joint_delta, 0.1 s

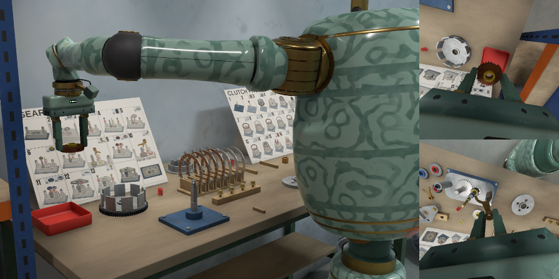R joints 103 85 -95 130 127 -110 53, 347 -367 206, -1 0 -100, -47 88 0, 17. L joints 106 60 -102 69 129 -106 40, 533 488 210, 0 0 -100, 2 100 0, 52. Torso joints 329. Base. Camera -513 972 466, 73 -65 -22, -67 -75 0

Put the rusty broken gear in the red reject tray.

R493507563509558446532483 L533511510516520456528490 T480 B500500500
